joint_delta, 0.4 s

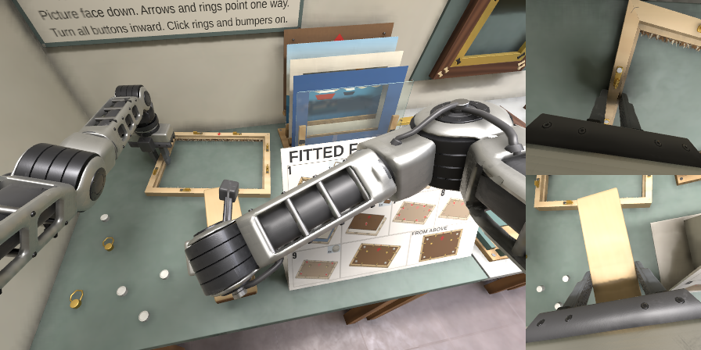R joints 77 -2 -109 115 -136 86 106, 299 88 101, 44 15 -89, 31 -95 0, 71. L joints 57 16 -13 26 20 -82 -5, 584 351 15, 2 0 -100, 7 -100 0, 21. Torso joints 484. Base. Head 5 50. Camera 117 7 533, 64 6 -77, 9 -100 0

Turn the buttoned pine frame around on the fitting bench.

R500500500501499501501490 L438525516669512429529479
